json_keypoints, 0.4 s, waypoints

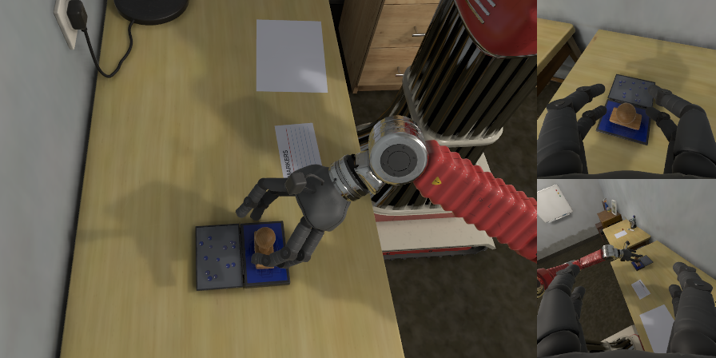R 386 27 428, 23 89 -39, 91 -34 -24, 126, tips 18 -74 147, 18 74 147, -18 74 147, -18 -74 147. L 543 454 95, 74 18 -65, 24 -97 0, 60, tips 18 37 147, 18 -38 146, -18 -38 147, -18 38 147. Camera 579 714 730, -8 -49 -87, -100 8 5
{"right": {"points": [358.3, -79.6, 475.3, 319.9, 52.3, 445.7, 452.7, 2.2, 411.0], "thumb": [18.4, -73.8, 146.7], "index": [18.4, 73.7, 146.7], "middle": [-18.4, 73.7, 146.7], "ring": [-18.4, -73.6, 146.7]}, "left": {"points": [453.8, 431.8, 172.1, 552.3, 415.0, 94.6, 533.5, 492.3, 94.8], "thumb": [18.4, 37.4, 146.9], "index": [18.4, -38.1, 146.5], "middle": [-18.4, -38.1, 146.7], "ring": [-18.4, 38.2, 146.7]}}

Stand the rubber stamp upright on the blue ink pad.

{"right": {"points": [358.5, -79.6, 475.2, 320.0, 52.2, 445.7, 452.8, 2.2, 411.0]}, "left": {"points": [418.4, 421.4, 217.4, 516.9, 404.6, 139.8, 498.1, 482.0, 140.1], "thumb": [18.4, 37.7, 146.9], "index": [18.4, -37.5, 146.7], "middle": [-18.4, -38.2, 146.7], "ring": [-18.4, 38.3, 146.6]}}
